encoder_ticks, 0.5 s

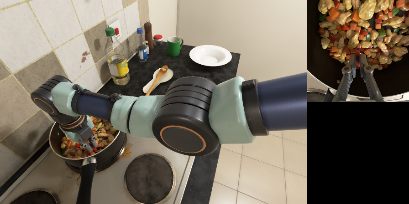R joints -5 50 39 0 -90 17, 597 47 59, -1 -1 -100, -22 -98 1, 7. Torso joints 563. Base. Camera 265 191 537, 34 -61 -72, -90 -43 -6
1996,2621,2493,2045,1026,2243,7,563,0,0,2048

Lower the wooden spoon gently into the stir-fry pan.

1998,2628,2456,2051,1059,2240,19,563,0,0,2048
